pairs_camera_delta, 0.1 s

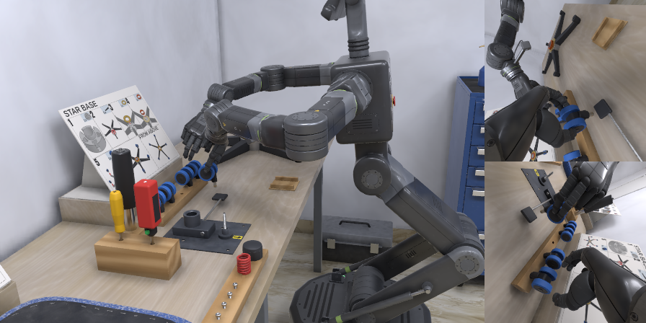R -169 -30 1572, -39 82 42, -30 32 -90, 55, tips 15 12 125, 24 82 126, 7 82 125, -10 40 66, -21 39 60. L -99 11 1412, -40 83 39, -23 32 -92, 41, tips 15 -19 124, 24 -74 125, 6 -74 125, -10 -43 56, -22 -42 51. Base. Camera 591, -4 -95 -32

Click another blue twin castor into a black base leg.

R: position x=+4 y=+17 z=+6 thumb thumb_x=+0 thumb_y=+0 thumb_z=+0 index index_x=+0 index_y=+0 index_z=+0 middle middle_x=-1 middle_y=+0 middle_z=+0 ring ring_x=-1 ring_y=+0 ring_z=+0 little little_x=+0 little_y=+0 little_z=+0 | L: position x=+0 y=+0 z=+0 rotation rx=+0.0 ry=+0.0 rz=+0.0 grip=-15 thumb thumb_x=+4 thumb_y=-38 thumb_z=-13 index index_x=-2 index_y=+21 index_z=-6 middle middle_x=-1 middle_y=+17 middle_z=-5 ring ring_x=+0 ring_y=+0 ring_z=+0 little little_x=+1 little_y=+1 little_z=+0
